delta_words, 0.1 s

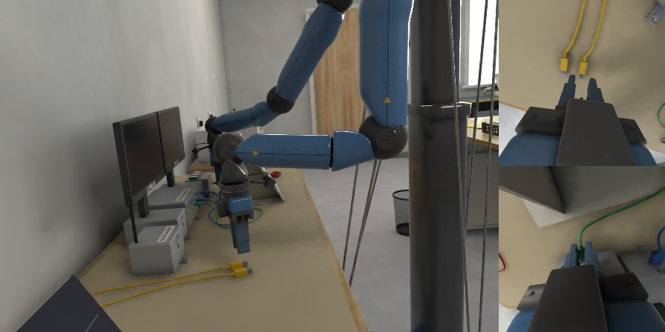R -150 366 1547, -1 100 0, -4 0 -100, 16. L -51 357 859, 1 100 0, -29 0 96, 26. Base. Camera 411, -2 20 98, 100 9 0

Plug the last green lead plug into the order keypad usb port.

R left 6 up 1 close 16 L right 0 B500500500
